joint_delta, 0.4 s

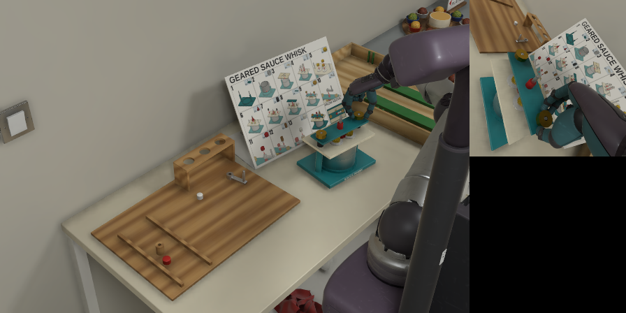R joints 74 76 64 39 -25 77 -80, 511 -470 161, 0 0 -100, 82 58 0, 27, tips 15 23 125, 24 64 126, 6 66 125, -10 40 66, -22 39 59. Torso joints 719. Base. Camera -365 906 1248, 56 -55 -62, -70 -71 -1

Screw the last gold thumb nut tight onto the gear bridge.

R500500500500500500500481t502524494i498490496m500491496r500500495l501501496 B500500500
